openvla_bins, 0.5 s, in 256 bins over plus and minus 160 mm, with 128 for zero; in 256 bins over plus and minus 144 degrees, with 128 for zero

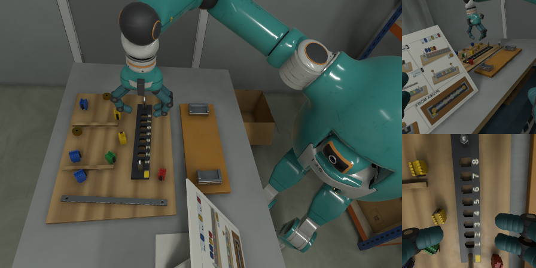R -147 -55 633, -16 61 78, 98 2 18, 50, tips 0 -34 131, 12 33 132, -12 33 132. L 327 231 358, -82 -39 41, 55 -37 75, 126, tips 0 75 145, 12 -74 147, -12 -74 147. Base. Camera 1439, 15 -61 -78

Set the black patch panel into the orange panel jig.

124 146 150 128 128 128 101 128 128 128 128 128 128 128 128 128 128 128 128 128 128 128 255 128 128 128 128 128 128 128 128 128 128 128 128
